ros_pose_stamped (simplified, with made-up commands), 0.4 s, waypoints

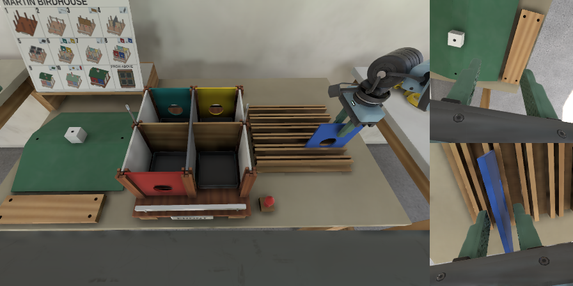R 534 -389 876, 0 0 -100, 100 1 0, 30. L 424 410 1103, -1 1 -100, -100 -2 1, 50. Base. Head 0 56. Camera 178 0 1316, 57 0 -82, 0 -100 0
right_pose: {position: {x: 0.5338, y: -0.3888, z: 0.8763}, orientation: {x: -0.703, y: -0.712, z: 0.000, w: 0.001}}
right_gripper: {position: 0.0303}
left_pose: {position: {x: 0.4236, y: 0.4099, z: 1.1034}, orientation: {x: 0.713, y: -0.701, z: -0.005, w: 0.000}}
left_gripper: {position: 0.0501}
base: {forward: 0.0000, left: 0.0000, turn_left: 0.000}
head: {pan: -0.002, tilt: 0.970}

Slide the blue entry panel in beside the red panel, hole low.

right_pose: {position: {x: 0.5339, y: -0.3889, z: 0.8737}, orientation: {x: -0.702, y: -0.712, z: -0.001, w: 0.001}}
right_gripper: {position: 0.0003}
left_pose: {position: {x: 0.4234, y: 0.4096, z: 1.1035}, orientation: {x: 0.713, y: -0.701, z: -0.005, w: 0.000}}
base: {forward: 0.0001, left: 0.0001, turn_left: 0.000}
